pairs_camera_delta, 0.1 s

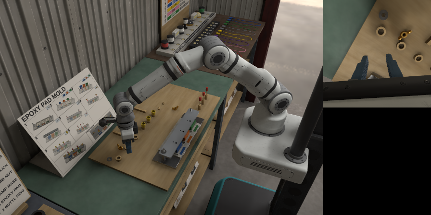R -138 162 1222, 1 79 62, -22 -60 77, 38. Base. Camera 986, 0 -78 -63

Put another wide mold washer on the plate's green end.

position x=-52 y=+6 z=+7 rotation rx=+0.2 ry=+0.0 rz=+0.5 | base forward=+0 left=+0 turn_left=+0.0
